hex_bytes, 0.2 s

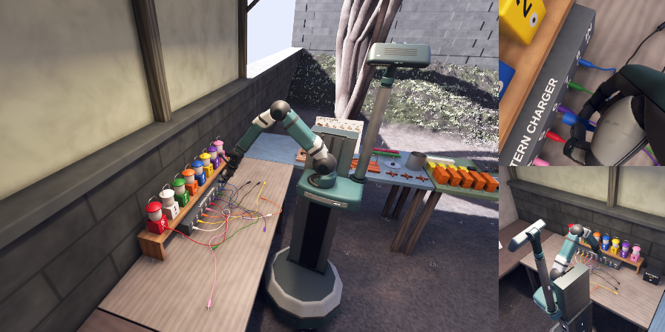R -165 831 1198, -60 70 -40, 24 63 74, 1, tips 19 36 106, 18 58 107, 6 45 62. Base. Camera 1752, 1 51 86, 100 -2 0

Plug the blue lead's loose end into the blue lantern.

9578359338177FB7ECFFF800800800800800800800800800800800800
